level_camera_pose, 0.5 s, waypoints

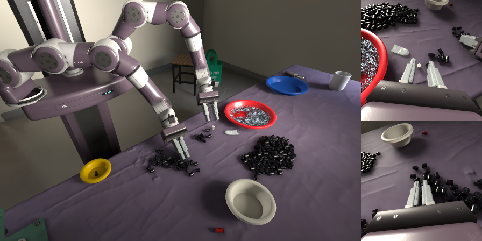R 5 544 489, 40 57 -71, -88 1 -48, 9. L 135 511 684, 17 65 -74, -97 0 -23, 32. Camera 1313, -1 61 80, 100 2 0
R501636372540557429412501452009 L534628421517565426403500477032

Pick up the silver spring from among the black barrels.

R502636371540557428412502452009
